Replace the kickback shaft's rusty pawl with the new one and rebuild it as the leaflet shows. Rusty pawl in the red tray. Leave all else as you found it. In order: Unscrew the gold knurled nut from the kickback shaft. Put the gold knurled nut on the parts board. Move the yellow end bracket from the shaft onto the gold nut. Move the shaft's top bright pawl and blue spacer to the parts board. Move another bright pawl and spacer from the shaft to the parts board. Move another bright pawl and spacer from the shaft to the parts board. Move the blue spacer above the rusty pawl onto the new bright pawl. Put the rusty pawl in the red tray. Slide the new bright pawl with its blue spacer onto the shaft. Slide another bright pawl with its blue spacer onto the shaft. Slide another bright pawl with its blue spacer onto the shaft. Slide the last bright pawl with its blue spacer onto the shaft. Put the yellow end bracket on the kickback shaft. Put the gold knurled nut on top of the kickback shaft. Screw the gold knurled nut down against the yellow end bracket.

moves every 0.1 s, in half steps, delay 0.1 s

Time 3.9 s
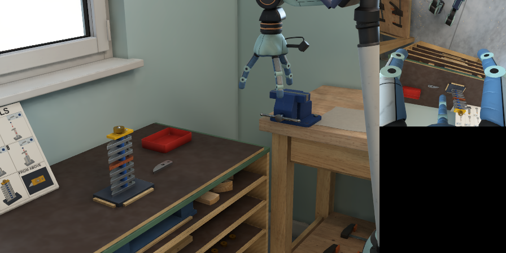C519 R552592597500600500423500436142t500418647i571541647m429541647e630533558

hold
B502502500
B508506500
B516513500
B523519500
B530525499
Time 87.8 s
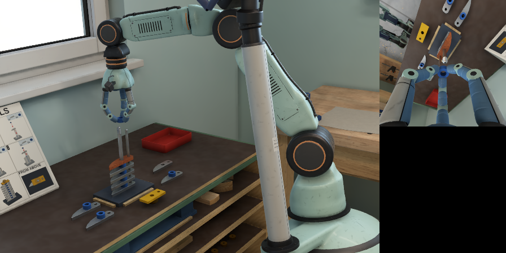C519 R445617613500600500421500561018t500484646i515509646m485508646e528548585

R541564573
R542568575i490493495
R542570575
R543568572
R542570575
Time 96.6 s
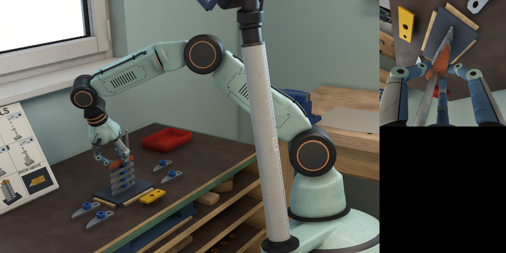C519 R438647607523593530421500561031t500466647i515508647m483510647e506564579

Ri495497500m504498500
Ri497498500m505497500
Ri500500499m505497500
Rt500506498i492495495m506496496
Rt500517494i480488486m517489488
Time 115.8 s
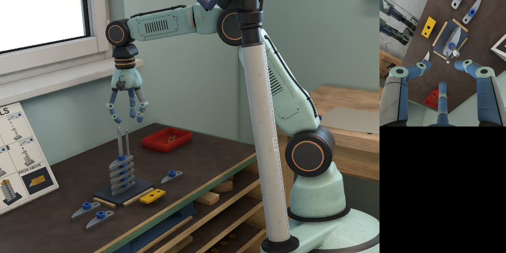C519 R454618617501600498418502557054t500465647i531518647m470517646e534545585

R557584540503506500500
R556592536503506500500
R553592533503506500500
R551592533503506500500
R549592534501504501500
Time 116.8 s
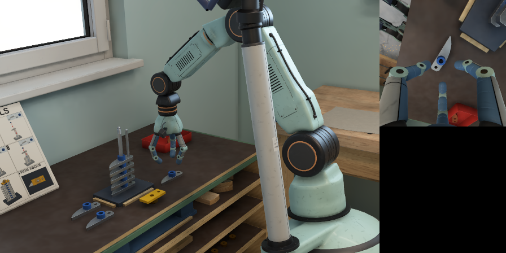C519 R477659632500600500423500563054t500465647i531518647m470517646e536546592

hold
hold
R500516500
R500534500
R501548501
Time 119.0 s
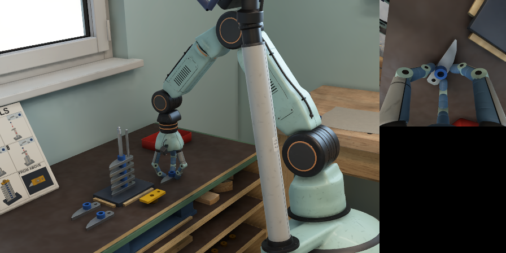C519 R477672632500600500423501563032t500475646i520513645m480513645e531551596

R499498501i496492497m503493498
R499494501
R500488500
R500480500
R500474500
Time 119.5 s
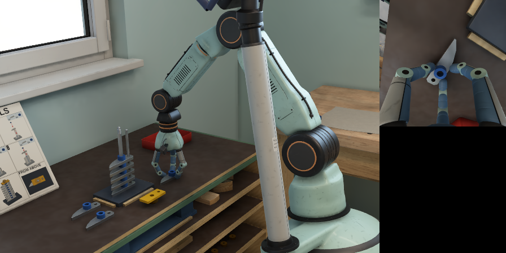C519 R477671632500600500423500563032t500474647i520512645m480512645e532550595

R497462497t500511496i497493498m502493499
R492448494
R484430488500498500500
R474416483
R467406478500496500500
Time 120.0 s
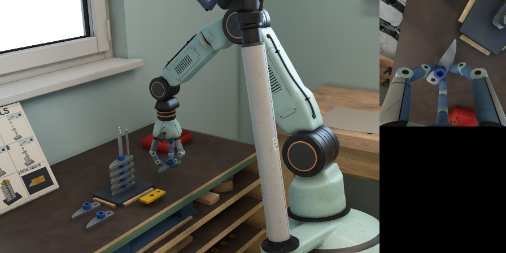C519 R475657631500600500422500563033t500474647i520512645m480512646e537546590

R465404475i498492498m502494498
R465406475499496499500
R463406477499496499500
R462406475500496500500
R459408472500496500500
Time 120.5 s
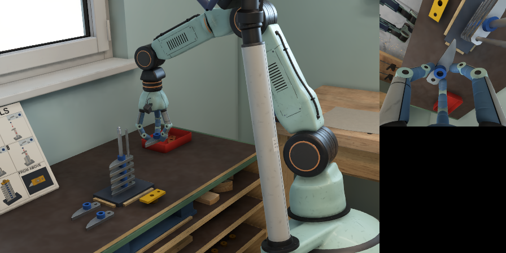C519 R465631624500600500420500560033t500474647i520512645m480512645e539543585

R447422464499496501500
R435442457499496501500
R425468449499496499500
R422486449500496500500
R437498460
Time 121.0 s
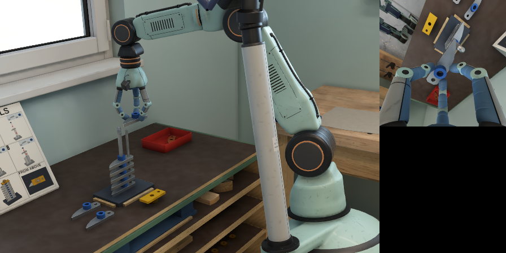C519 R448615613500600500418500557033t500474647i520512645m480512645e529548584

R460500474m501493499
R482498486
hold
R500500500
hold
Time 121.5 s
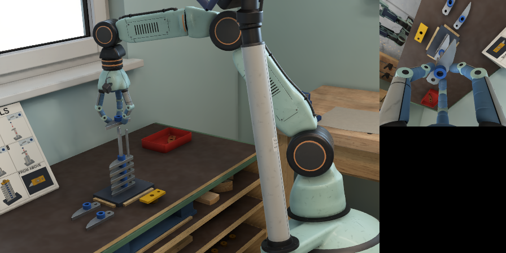C519 R441615608500600500417500556033t500474647i520512645m480512646e524550583

hold
hold
R499506501497498497500
R499514501
R499520501497500497500
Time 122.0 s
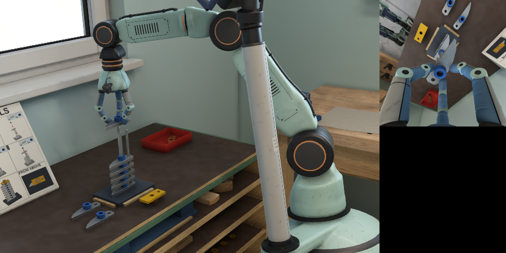C519 R440616608501600499417501556033t500474647i520512645m480512646e523551584

R500522500499500499500
R500526500
R500526500
R500524500
R500526500
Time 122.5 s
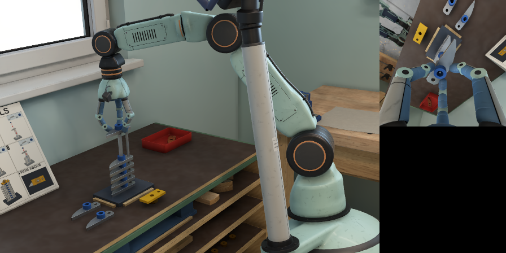C519 R440623608502600499417502556033t500474647i520512645m480512646e522552584

R500532500
R500542500
R500552500
R500560500
R500548500
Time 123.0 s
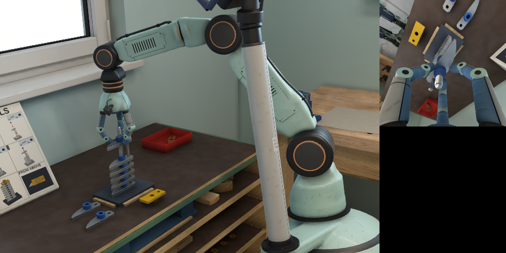C519 R440635608502600499417502556033t500474647i520512645m480511646e520553585

R500534500t500509497i498495499m501496499
R501516499t500503499i499498500m500498500
Rt500499500i501500500m499500500
Rt500497500i503501500m497501500
Rt500495500i505502500m495502500
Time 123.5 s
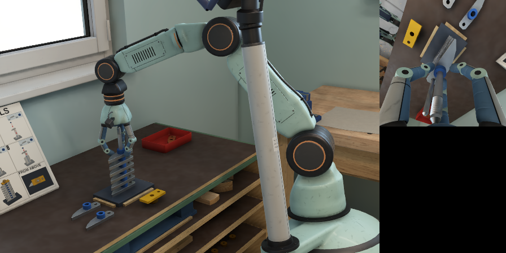C519 R440641608502600499417502556035t500472647i521513646m479512646e520554585

Rt500491499i511505500m489506500
Rt500493499
Ri506503501m494504501
R500498500t500501500i501501501m499501501
R501482501
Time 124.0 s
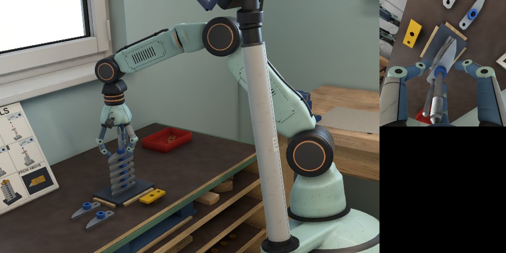C519 R440641608502600499417502556056t500463646i531518646m469518646e520554585

R500460500i499500500
R501430499
R501406499
R500406497
R498424494
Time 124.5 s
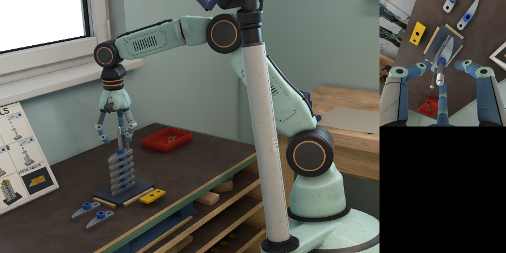C519 R441624608501600499417502556054t500465647i530518647m470518647e523551584

R493450477
R487476453
R479496425500502500500
R475512409501504501500
R477538411
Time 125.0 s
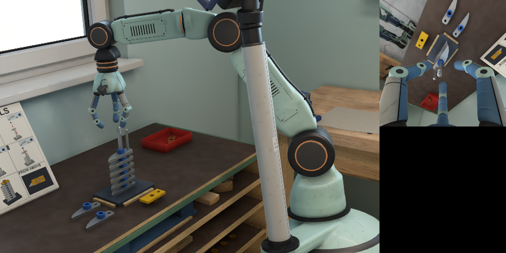C519 R437616595501600499418502557054t500465647i530518647m470518647e522550579

R479562419500502500500
R481582434500504500500
R485592447
R487598450500502503500
R486596451500502503500
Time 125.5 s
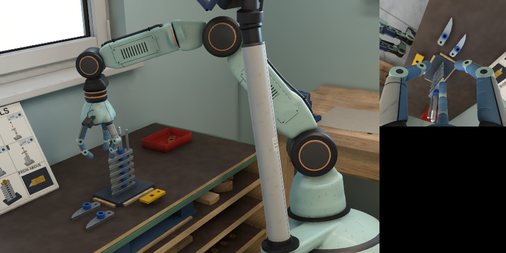C519 R432635576501600500419501559054t500465647i530518647m470518647e516554574

R487594453
R488592457499502501500
R493574471
R499548490
R500524500
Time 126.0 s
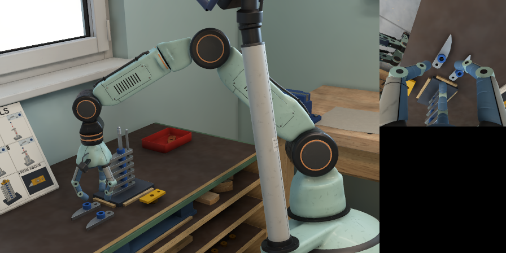C519 R429657566501600500420501560054t500465647i530518647m470518647e509559571

hold
hold
hold
R500518500500502500500
R500536503
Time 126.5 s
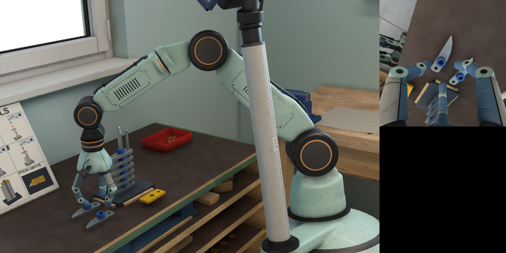C519 R429661566500600500420500561054t500465647i530518647m470518647e508561571

R500548503
R500552500t500505500i496497500m505497500
R500542500
R500526500t500505500i496497500m505497500
R500512500t500505500i495498500m505497500
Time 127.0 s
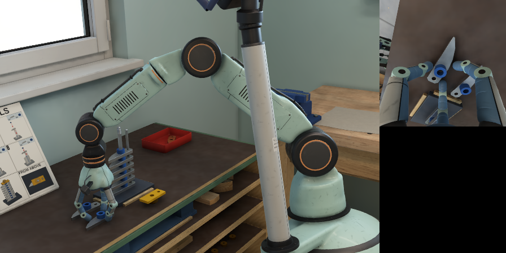C519 R429672567500600500421500561045t500470647i527515647m474515647e504564571

Rt500505500i495498500m505497500
Rt500499500i495498500
Rt500498500i495498500m505497500
Ri496497500m501500500
Ri495497500
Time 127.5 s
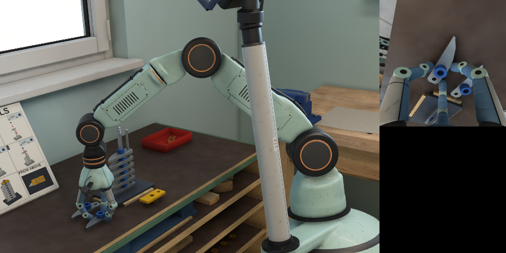C519 R429672567500600500421500561039t500470647i521512647m475514647e504564571

Rt500501500i499499500m501500500
Rt500504499i496497498m506497498
Rt500508497i492495496m511494496
Rt500509497i489493495m513493495
Rm508495497
Ri492493496m504495498
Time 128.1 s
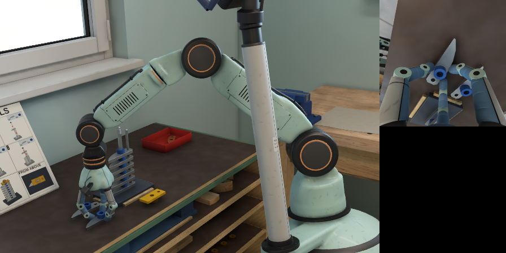C519 R429672566500600499420500561029t500473646i516512645m483512644e504565571

Ri494492496m501495499
R500502500
R500500500
R500496500i495491497
R500488500
R500478500t500510496i496491497m501496499
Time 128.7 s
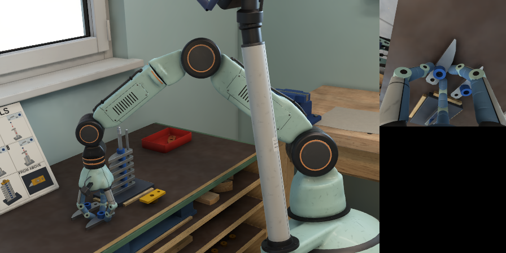C519 R429672567500600499421501561029t500472646i516511645m483510645e504564571

R500470500
R501454501
R502438509
R505416517t500509497i497490497m500496500
R506400522500498500500
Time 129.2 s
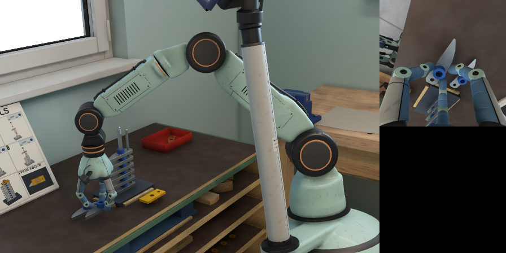C519 R430660568500600500420500561029t500472646i516511645m483510645e510559572

R508396525
R507392526500498500500
R507394526
R507396529501498499500t500510497m499496500
R509404540501498499500
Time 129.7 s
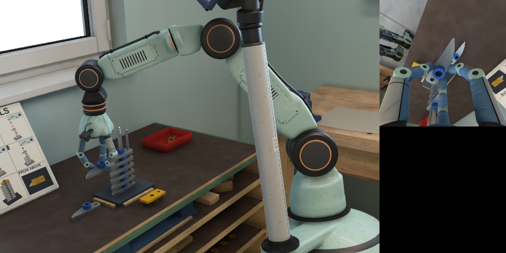C519 R431634574499600500420500559030t500471646i517510645m483510645e517553573

R514416552499498499500
R519440572499498499500i496492497m498496499
R522468588
R524486599500498500500
R526498595500496500500
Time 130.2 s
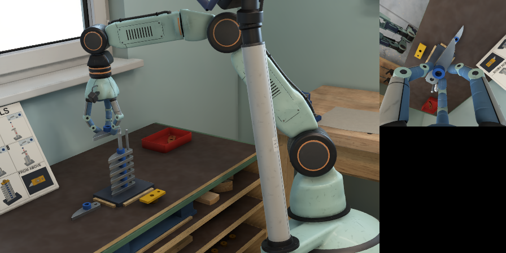C519 R436615593500600499418500558030t500471647i516510645m482509645e523550580

R520500576
R514500552
R507500526
hold
hold
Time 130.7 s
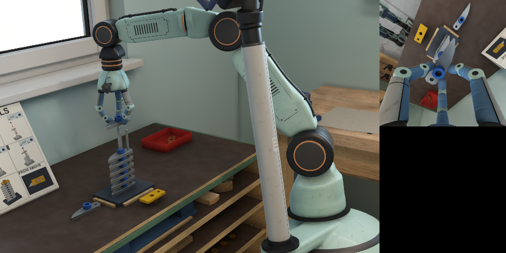C519 R440615608500600499417500556030t500471647i516510645m482509645e524550584

hold
R499504501500498497500
R496512501500496494500
R496518501
R499522501
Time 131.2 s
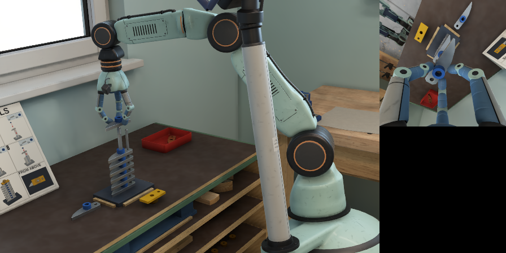C519 R440617608502600500417502555030t500471647i516510645m482509645e522552584

R500522500
R500522500
R500524500
R500522500
R500522500
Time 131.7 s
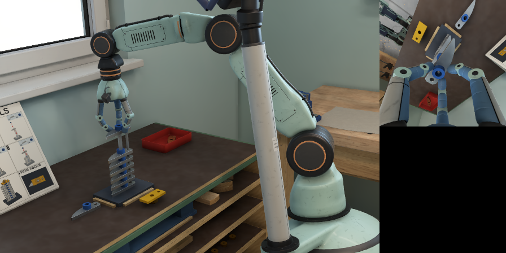C519 R440624608502600500417502555030t500471647i516510645m481509645e522552584

R500530500
R500540500
R500544500
R500538500t500511496i498492497
R500528500t500509497i498495498m500498500
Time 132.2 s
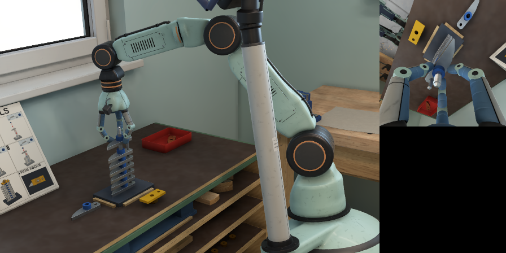C519 R440633608503600500417502555030t500471647i516510645m481509645e520553585

R500512500t500503499i499498499m500499500
R501502499t500499500i501501500m499501500
Rt500497500i503501500m497501500
Rt500495500i505502500m495502500
Rt500491500i515507501m488507501
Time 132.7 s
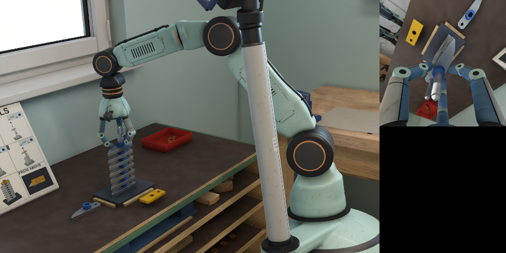C519 R440636608502600500417502555034t500468647i517511645m480510645e520553585

Rt500495499i514507501
Rt500499500i510505501m493505501
R500498500t500503500i503501501m498502501
R500484500
R500464500
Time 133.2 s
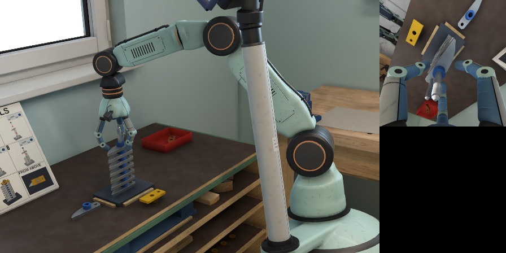C519 R440636608502600500417502555055t500463647i531518646m470517646e520553585

R500436500
R500418500
R496424496499500499500
R492446488
R478470472500502500500
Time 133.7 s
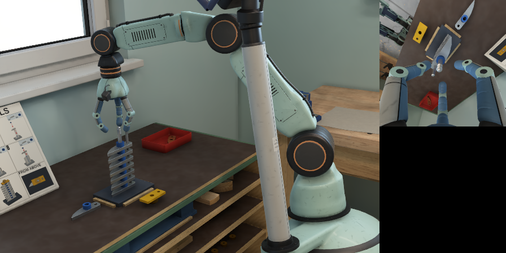C519 R440619608502600499417502555054t500465647i531517647m470517647e522552584

R462488454500504500500
R447502437500504500500
R439514428501506501500
R446536436501506501500
R456560448500506503500
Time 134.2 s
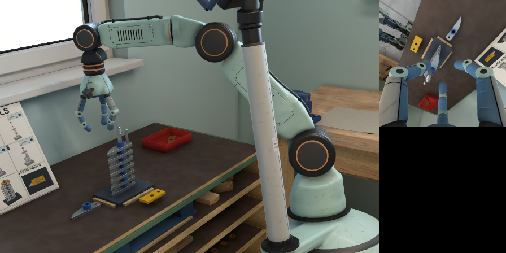C519 R427617593502600500419502558054t500465647i531517647m470517647e511559578

R470580463499506501500
R479592473499506501500
R481598479500506503500
R483600481500506503500
R486598481500504503500
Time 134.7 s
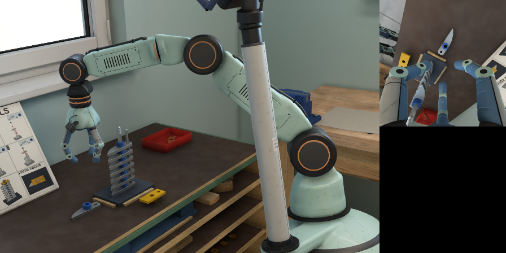C519 R420641584501600500422501563054t500465647i531517647m470517647e504565576

R487594482501504501500
R491572490
R497546497
R500522500
hold
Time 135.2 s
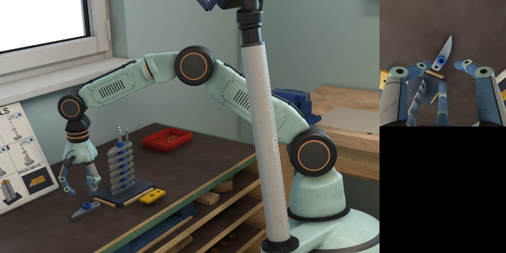C519 R417660581501600500424500565054t500465647i531517647m470517647e500571576

hold
hold
R500516500
R500534500
R500548500
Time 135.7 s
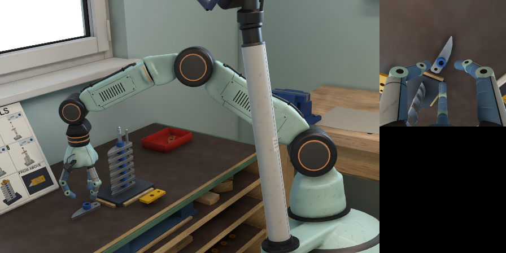C519 R417664581500600500424500565054t500465647i531517647m470517647e499572576

R500550500t500505500i495497500m504498500
R500542500
R500526500t500505500i495497500m504498500
Rt500505500i495497500m504498500
Rt500505500i495498500m504498500
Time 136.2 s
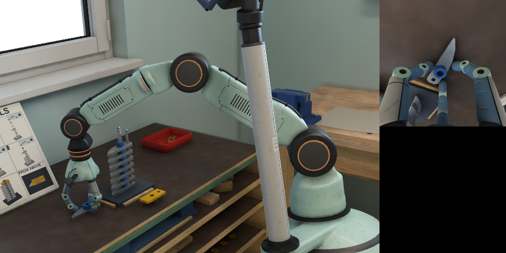C519 R417672581500600500424500565043t500471647i526514647m474515647e497575576

R500506500500500500500t500505500m504498500
Rt500500499i495497500m504497500
Rt500499500i495497500m500499500
Rt500504499i497498499m503498499
Rt500509498i493497497m507497497
Rt500512496i490495495m511494495
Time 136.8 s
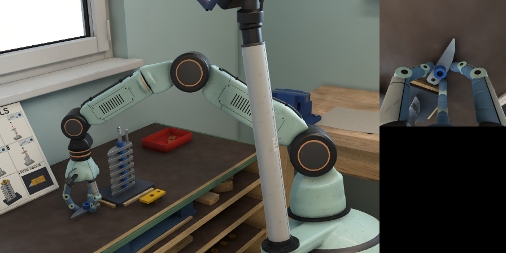C519 R417672581499600500424500565035t500473647i521513647m478514646e497575576

Ri490494496
Ri492493496m506493497
Ri494492497m504493498
Ri495492497
hold
R501502501
R501498501i495491497m503493498
R500494500
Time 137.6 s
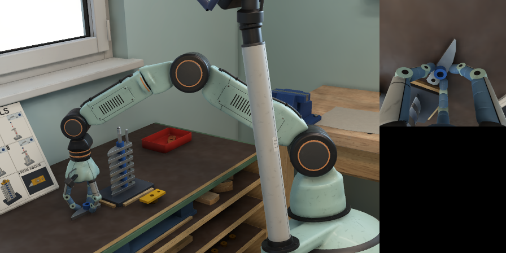C519 R417672581500600500424500565031t500474646i518512645m482513645e497575576

R500488500
R500478500
R500470500i496491497m502493498
R500456500
R503442503
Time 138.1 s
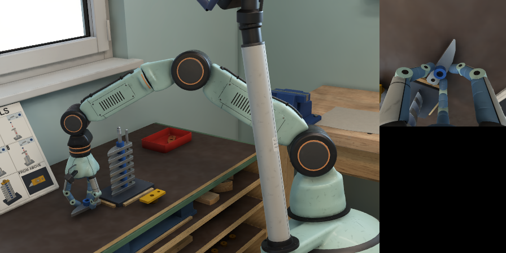C519 R417667581500600500424500565031t500473647i518512646m482512645e499572576

R507420507500498500500
R509402510500496500500i497491497m501493499
R509396510499496499500
R509394510499496499500
R511392512500496500500
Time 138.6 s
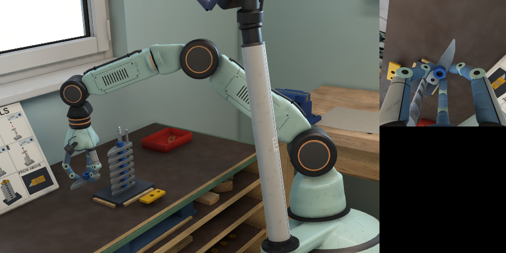C519 R419644583500600500422500563031t500473647i519511645m481511645e505564576

R512396513500496500500
R519404521499496499500
R527416530500496497500
R541440546501496499500
R552464561500496500500
